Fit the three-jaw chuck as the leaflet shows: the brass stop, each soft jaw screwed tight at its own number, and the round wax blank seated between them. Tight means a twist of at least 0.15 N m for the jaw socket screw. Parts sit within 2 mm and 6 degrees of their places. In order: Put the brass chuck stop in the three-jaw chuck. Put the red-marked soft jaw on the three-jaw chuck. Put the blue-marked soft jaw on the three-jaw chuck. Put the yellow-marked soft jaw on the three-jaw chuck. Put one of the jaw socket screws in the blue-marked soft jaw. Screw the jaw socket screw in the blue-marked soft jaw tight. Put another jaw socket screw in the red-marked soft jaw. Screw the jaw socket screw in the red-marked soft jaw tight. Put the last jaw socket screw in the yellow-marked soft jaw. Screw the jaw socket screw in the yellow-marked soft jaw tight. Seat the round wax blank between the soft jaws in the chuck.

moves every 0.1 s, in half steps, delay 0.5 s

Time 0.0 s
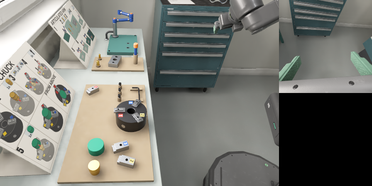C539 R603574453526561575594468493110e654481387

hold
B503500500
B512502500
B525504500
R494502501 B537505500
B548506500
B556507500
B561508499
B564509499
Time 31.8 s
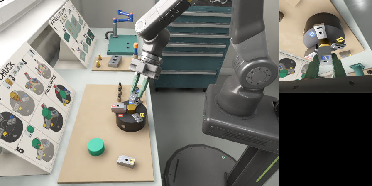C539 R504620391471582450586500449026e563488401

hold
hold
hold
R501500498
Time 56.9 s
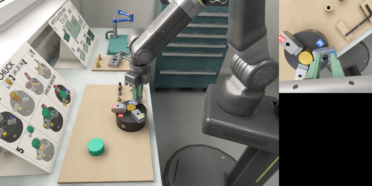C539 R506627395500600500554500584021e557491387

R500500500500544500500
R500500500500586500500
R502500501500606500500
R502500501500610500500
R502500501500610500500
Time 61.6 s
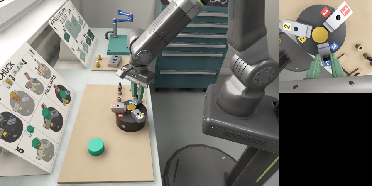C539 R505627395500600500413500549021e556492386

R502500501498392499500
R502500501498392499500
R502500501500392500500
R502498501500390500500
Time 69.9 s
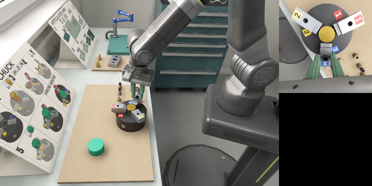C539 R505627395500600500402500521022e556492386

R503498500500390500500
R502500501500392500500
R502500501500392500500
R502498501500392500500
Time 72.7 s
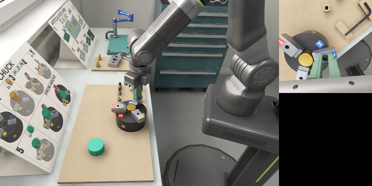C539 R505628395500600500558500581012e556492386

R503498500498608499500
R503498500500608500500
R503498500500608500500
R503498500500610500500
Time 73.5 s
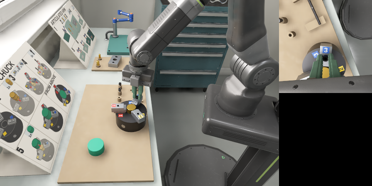C539 R505628395500600500592500462012e556492386

R503498500500610500500
R503498500500610500500
R503498500500608500500
R503498500500608500500
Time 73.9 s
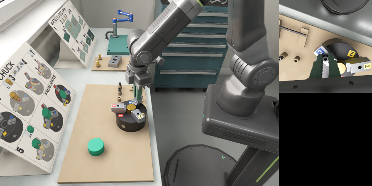C539 R505628395500600500536500407012e556492386

R503498500500608500500
R503498500500610500500
R503498500500610500500
R502498501500608500500
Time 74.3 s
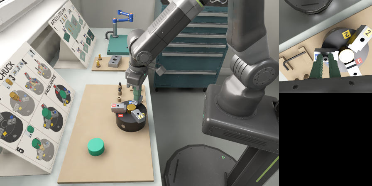C539 R505628395500600500458500409012e556492386

R502498501500608500500
R502498501502608501500
R503498500502608501500
R503498500500610500500
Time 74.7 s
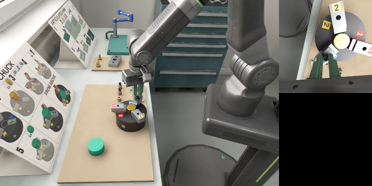C539 R505628395500600500405500468012e556492386

R503498500499610502500
R503498500500580500500
R502498501500538500500
hold
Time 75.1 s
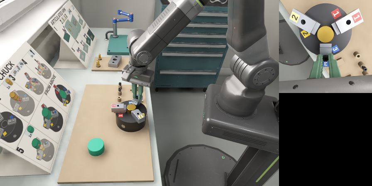C539 R505628395500600500411500545012e556492386

hold
R503498500500498500510
hold
R503498500500500500500
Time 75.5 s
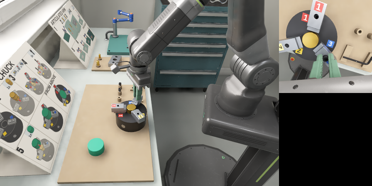C539 R505628395500600500457500590012e556492386

hold
R502500501
R502500501500470500500
R500500500500426500500
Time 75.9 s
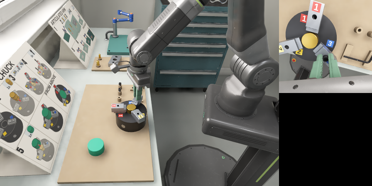C539 R505628395500600500458500591015e556492386

R500498500500396500500
R502498501500388500500
R502498501500386500500
R503500500500386500500
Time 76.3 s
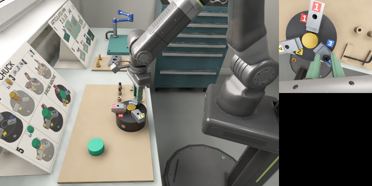C539 R506628395500600500456500590022e556492386

R503500500500388500500
R502498501500388500500
R502498501498386499500
R502498501498386499500
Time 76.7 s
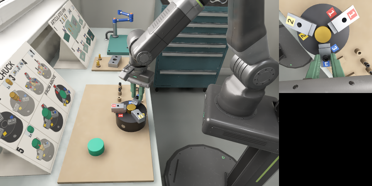C539 R505628395500600500407500536022e556492386

R502500501500386500500
R503500500500386500500
R503500500500388500500
R502498501500388500500
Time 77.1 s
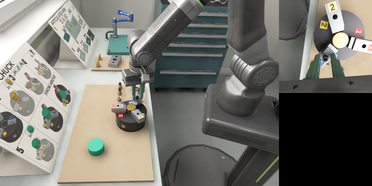C539 R505628395500600500411500455022e556492386

R502498501500386500500
R502498501500386500500
R500498500500386500500
R503498500500388500500
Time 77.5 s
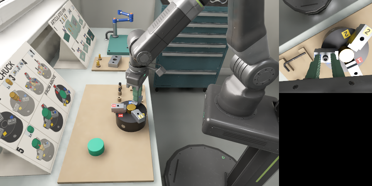C539 R505628395500600500474500403022e556492386

R503500500500388500500
R502500501500386500500
R502500501500414500500
R502498501500460500500
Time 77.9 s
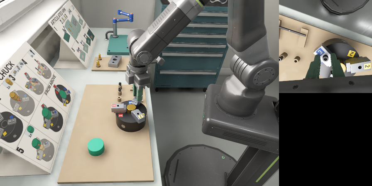C539 R505628395500600500554500416022e556492386

hold
R500498500499500502478
hold
R503500500500502500500
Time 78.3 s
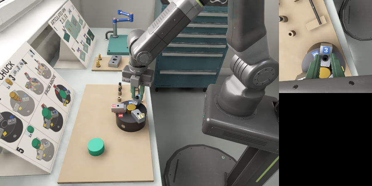C539 R505628395500600500598500482022e556492386

hold
hold
R502500501500528500500
R502500501500572500500
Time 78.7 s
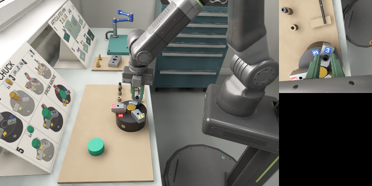C539 R505628395500600500600500491022e556492386

R502500501500600500500
R502500501500608500500
R502500501500608500500
R502500501500608500500
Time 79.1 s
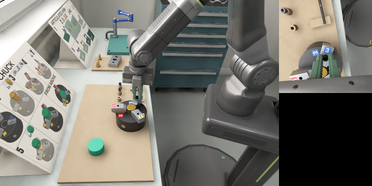C539 R505628395500600500599500489012e556492386

R503500500500610500500
R503500500500610500500
R503500500500610500500
R503500500500610500500
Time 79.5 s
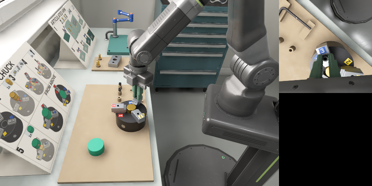C539 R505628395500600500567500426012e556492386

R503500500500608500500
R503500500500608500500
R503500500500610500500
R503500500500610500500
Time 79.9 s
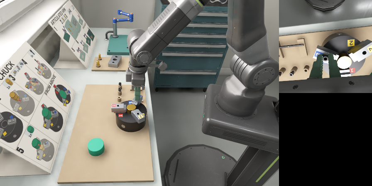C539 R505628395500600500493500400012e556492386

R503500500500610500500
R503500500500610500500
R503500500500608500500
R501500498500608500500
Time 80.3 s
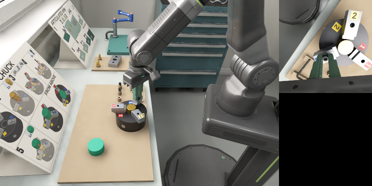C539 R505628395500600500423500436012e556492386

R501500498500610500500
R501500498499610502500
R502500501499582502500
R502500501500538500500
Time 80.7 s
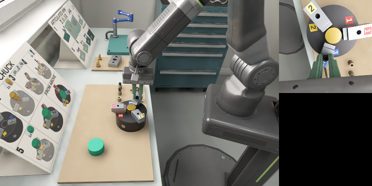C539 R505628395500600500401500512012e556492386

hold
hold
R503500500500500500510
R503500500500500500509
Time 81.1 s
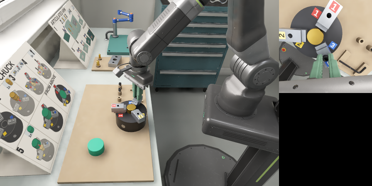C539 R505628395500600500438500579012e556492386

hold
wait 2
R500498500
hold
hold
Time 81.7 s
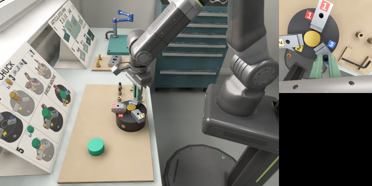C539 R505628395500600500445500584012e556492386

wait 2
R499476502499498507500
R498456503499490512500
R493464512499460507500
R487488520503428502503
R482504526504410501500
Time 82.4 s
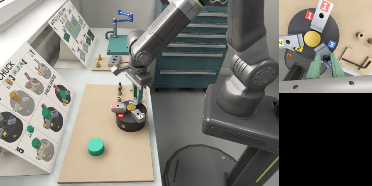C539 R505628395500600500445500584021e556492386

R482506529506406499505
R482508529506404499500
R483508528504402498500
R483508528504402498500
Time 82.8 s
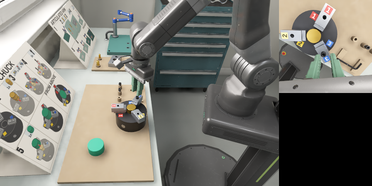C539 R504622396495600499430497571021e561489388

R483508528503404500503
R483508528503402500500
R482506529504402501500
R483508528504402501500
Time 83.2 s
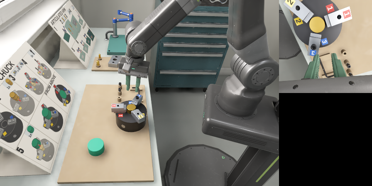C539 R500624402496600500400496509026e557491390

R483508528503402500503
R483508528504402498500
R483508528504402498500
R483508528503402500500
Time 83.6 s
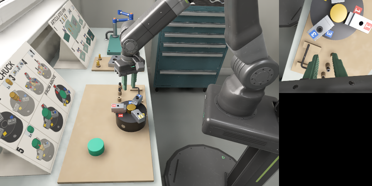C539 R496625408497600500419497441029e553493393

R482506529502402501500
R483508528503400500500
R482508526503400500504
R485508526503404500500
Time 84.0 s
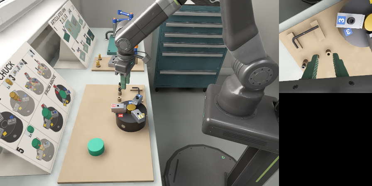C539 R492627414498600500479500402032e548496396

R486508524502414501500
R492518517501440498500
R495526509501466496500
R499520504
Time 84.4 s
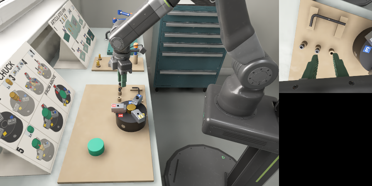C539 R487629420498600500550501413032e544499399

R502506501500496500500
hold
hold
hold
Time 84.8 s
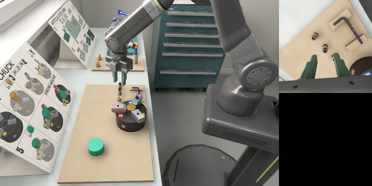C539 R485633424499600500587500451036e540502402

hold
R503516500500500500491
R501530498500500500489
R501534498
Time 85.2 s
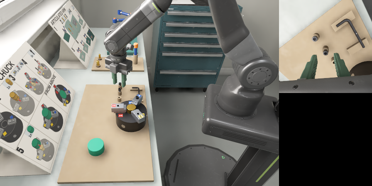C539 R484635425500600500589500454036e538504402

R503528500
R502516501
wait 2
R503498500500500500475
hold
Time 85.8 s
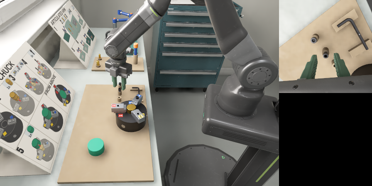C539 R484640424500600500589500454031e535507402

hold
hold
hold
hold
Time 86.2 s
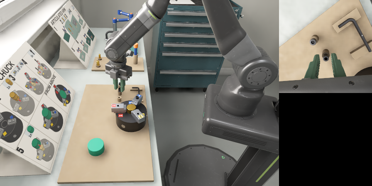C539 R484642424500600500589500454025e534508403

R503474500
R501450496500494500500
R504438475500470500500
R507444452500442500500
R509450431500418500500
R510458419500402500500
R510462413500396500500
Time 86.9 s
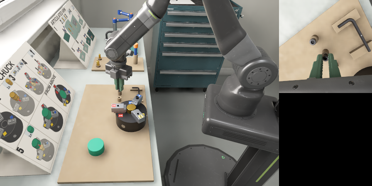C539 R484640424500600500589500454012e535507403

R511462415500396500500
R511462415498396499500
R510462416498396499500
R510466423500406500500
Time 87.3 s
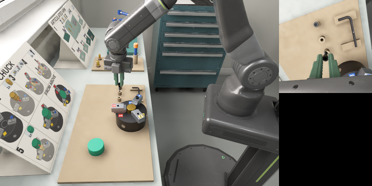C539 R485628415500600500600500491012e543500397

R508474435499420502500
R506498457497446500500
R503520480498472499500
R502520494
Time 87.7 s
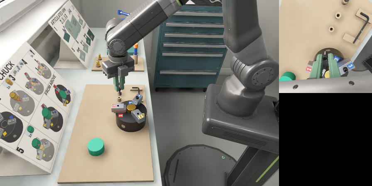C539 R487620397500600501578499563012e551495388

hold
hold
hold
hold
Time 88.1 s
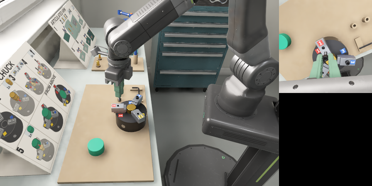C539 R489616383500600501530500595012e555493382

R502500501
hold
R503500502
hold
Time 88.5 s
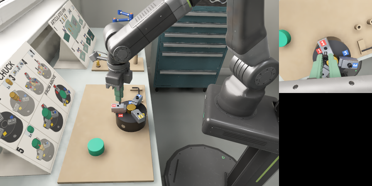C539 R489619382500600500526500597012e554494381

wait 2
R500500500
R496504502
R493506502
R493506502499500502500
R498508503
R502510501
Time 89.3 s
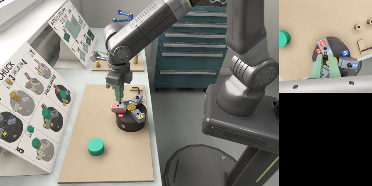C539 R489619382500600500526500596012e553494381

R503510500
R503510500
R503510502
R502510501
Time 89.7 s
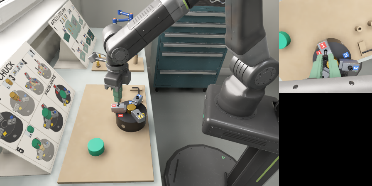C539 R487620383500600500526500596012e552495381

R502508501
R503508500
R504510501
R502512501
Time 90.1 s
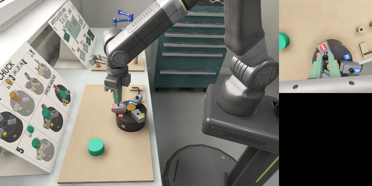C539 R487623383500600500526500596012e550496381

R502508501
hold
hold
hold
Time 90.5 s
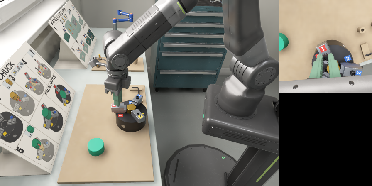C539 R487625383500600500526500596012e549497381

R502500501500546500500
R502500501500592500500
R502500501500612500500
R502500501500614500500
R502500501500614500500
